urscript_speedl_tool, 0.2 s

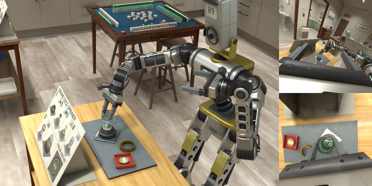R -131 1014 1565, -31 92 -22, -57 1 82, 53. L 221 689 1326, -88 7 48, 47 -13 87, 110. Base. Camera 1155, 1 49 87, 100 -3 0

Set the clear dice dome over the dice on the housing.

speedl(in_tool([-0.034, 0.021, 0.050, -0.05, -0.01, 0.03]), a=5) # right
rq_move(141) # right
speedl(in_tool([0.000, 0.000, 0.000, 0.00, 0.00, 0.00]), a=5) # left
rq_move(0) # left
set_base([0.000, 0.000, 0.00])
